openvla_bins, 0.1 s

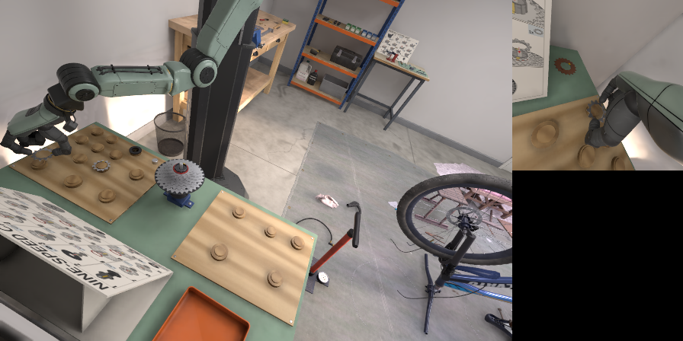R -604 -46 672, -29 66 69, -92 0 -39, 26, tips 22 25 129, 22 88 131, 8 53 83, -13 50 73. Base. Camera 637, 26 -68 -68

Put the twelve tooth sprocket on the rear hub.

145 128 126 129 124 122 50 128 128 128 128 128 128 128 128 128 128 128 128 128 128 128
